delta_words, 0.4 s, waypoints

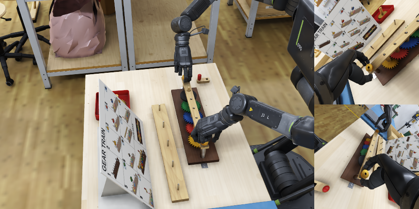R 111 973 1176, 0 100 1, 7 1 -100, 36, tips 15 21 124, 23 72 126, 7 72 125, -10 40 66, -22 39 60. L 163 965 807, 2 100 0, 99 -2 -11, 36, tips 15 -22 124, 23 -72 125, 6 -72 125, -10 -40 66, -21 -39 60. Base. Camera 1084, -1 70 72, 100 2 0

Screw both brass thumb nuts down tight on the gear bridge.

R left 1 near 1 ccw 50 close 1t500499500i500500500m500500500r500500500l500500500 L left 2 tipnear 1 ccw 51 open 1t500501500i500500500m500500500r500500500l501500500 B500500500
